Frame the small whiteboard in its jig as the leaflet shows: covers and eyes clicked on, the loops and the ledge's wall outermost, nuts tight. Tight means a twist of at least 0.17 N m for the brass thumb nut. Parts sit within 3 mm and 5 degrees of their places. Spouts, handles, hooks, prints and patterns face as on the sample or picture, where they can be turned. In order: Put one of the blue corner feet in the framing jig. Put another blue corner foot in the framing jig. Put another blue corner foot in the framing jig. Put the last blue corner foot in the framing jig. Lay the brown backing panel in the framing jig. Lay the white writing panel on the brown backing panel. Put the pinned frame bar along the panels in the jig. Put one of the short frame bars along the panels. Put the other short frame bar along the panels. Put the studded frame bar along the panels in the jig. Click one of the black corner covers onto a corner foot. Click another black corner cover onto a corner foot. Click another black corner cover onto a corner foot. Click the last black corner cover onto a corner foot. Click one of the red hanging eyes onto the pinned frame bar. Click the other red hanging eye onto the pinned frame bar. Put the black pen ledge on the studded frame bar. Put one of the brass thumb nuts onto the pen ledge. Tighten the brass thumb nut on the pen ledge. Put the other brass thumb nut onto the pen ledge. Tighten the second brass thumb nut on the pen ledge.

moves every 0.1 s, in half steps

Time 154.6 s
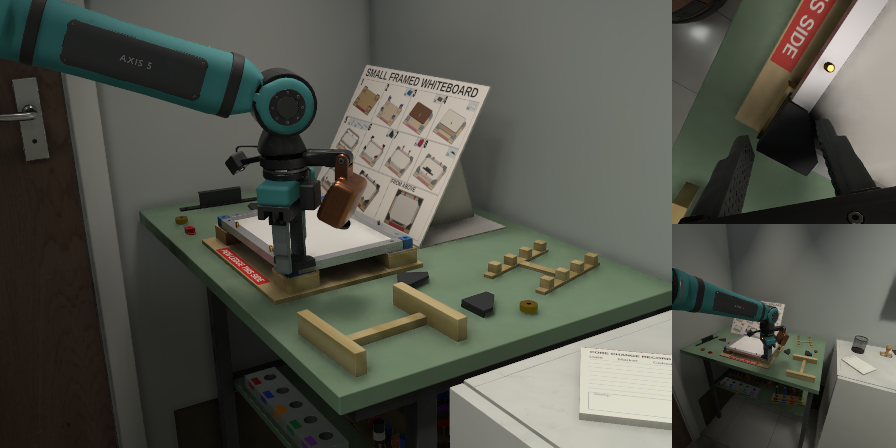C518 R479597517500600500530500595050

R521448500500494500500
R545450503500490500500
R581466504500482500500
R613484508500478500500
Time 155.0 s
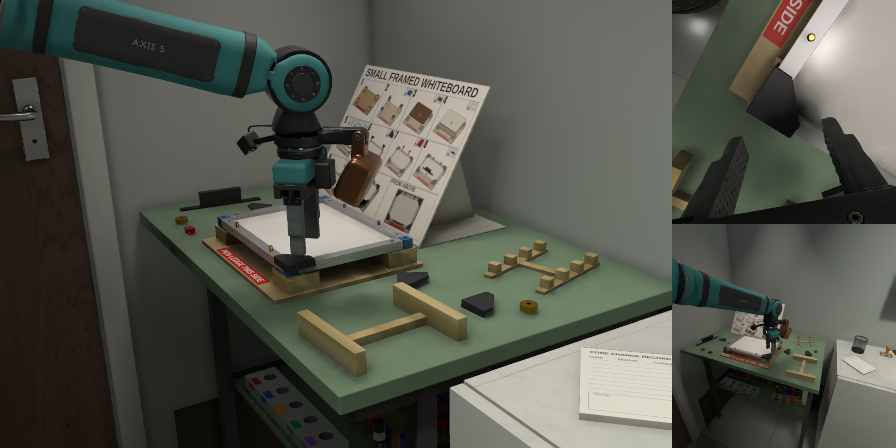C518 R487590517500600500525500597059

R637502508500476500500
R648516508500474500500
R642530508500474498500
R629540506500476498500
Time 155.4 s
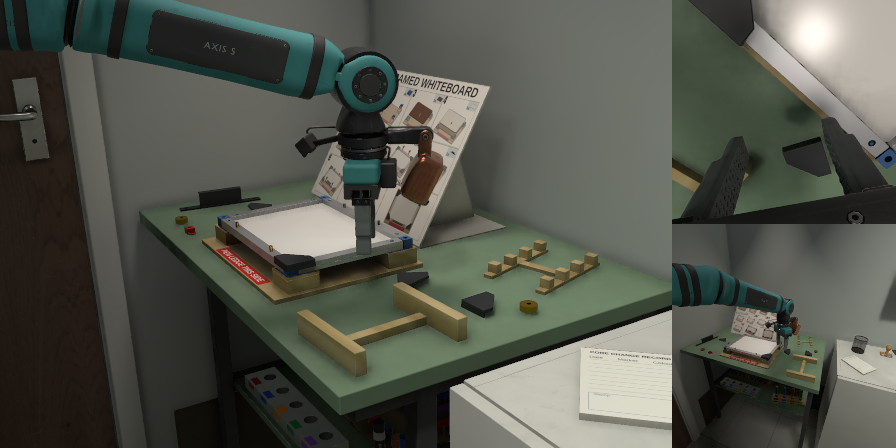C518 R509593518499600500511500599059

R596546505500482498500
R561546504502486498500
R528534502
R510518501
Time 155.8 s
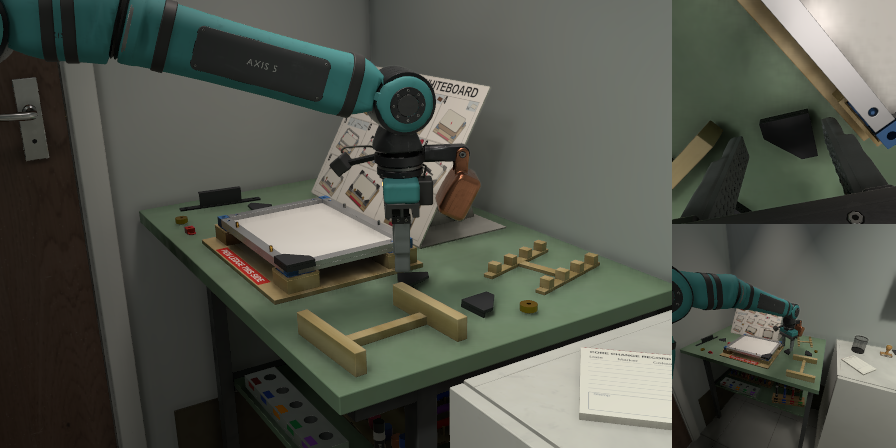C518 R519600519500600500504500600059

hold
hold
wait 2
R498510500498500500500
R498524502498498500500
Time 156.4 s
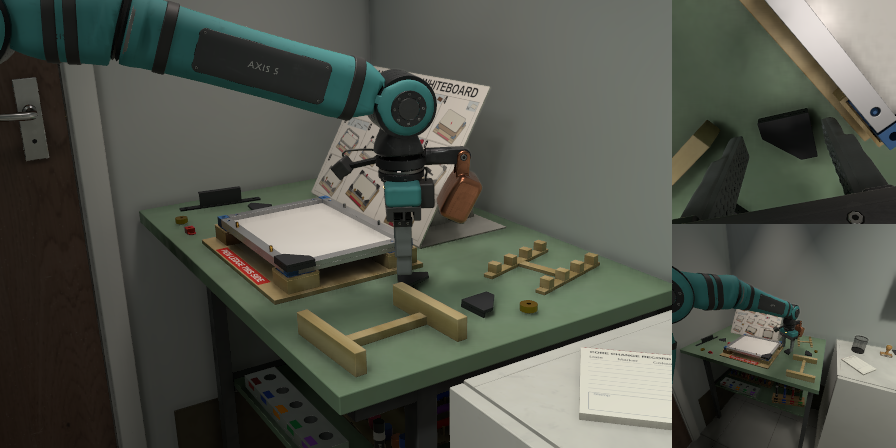C518 R519601519500600500504500600059

R498534502
R498536502
hold
R498514500
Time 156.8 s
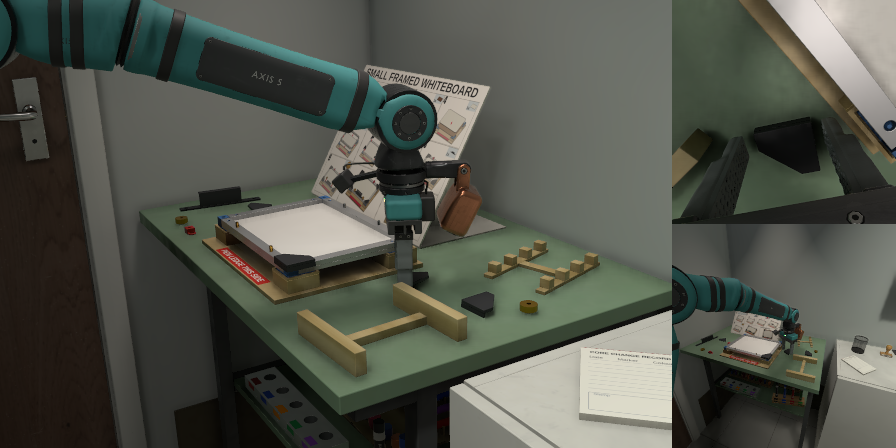C518 R519606519500600500503500600059

hold
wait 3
R496496500500500500460
R496496500500500500460
R498496500500500500460
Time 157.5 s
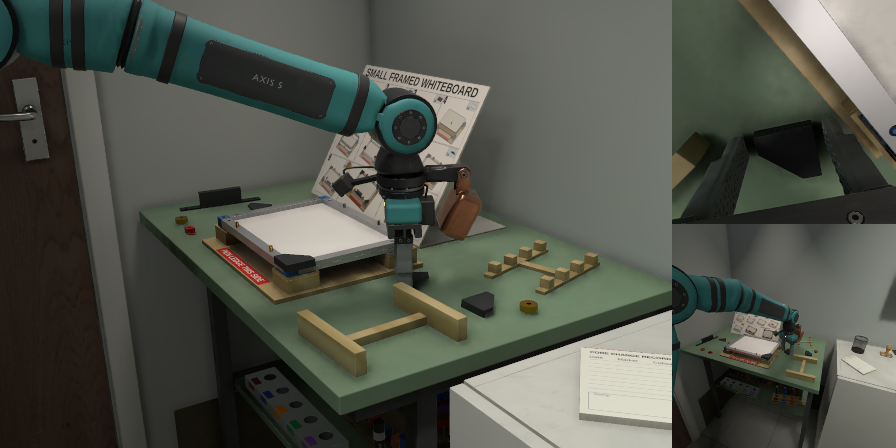C518 R519607519500600500503500600059

hold
hold
hold
R496498502500500500460
R496498502500500500490
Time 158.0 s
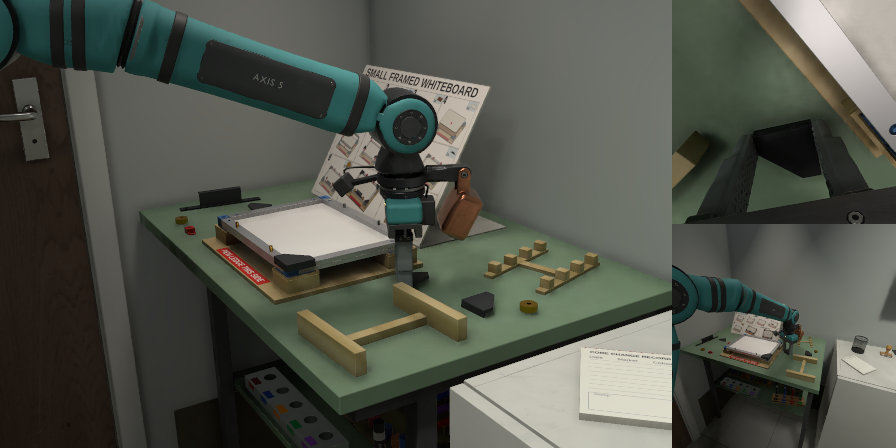C518 R520607519500600500503500600044

R496498502500500500490
R498498500500500500490
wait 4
R498480500
R496460502500504500500
